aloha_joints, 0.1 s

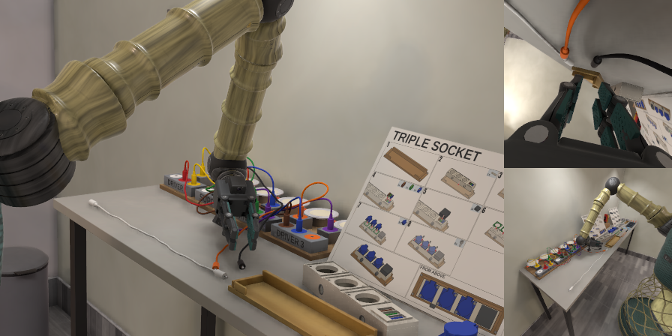R joints 124 26 16 104 -49 -101 2, 542 -398 904, -79 -48 -39, 53 -85 -3, 28. Torso joints 598. Camera -928 -932 1422, 92 32 -24, 34 -94 4
[2.169, 0.448, 0.273, 1.817, -0.859, -1.755, 0.030, 0.25, 0.598]

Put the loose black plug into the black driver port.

[2.166, 0.445, 0.272, 1.817, -0.858, -1.747, 0.041, 0.25, 0.597]
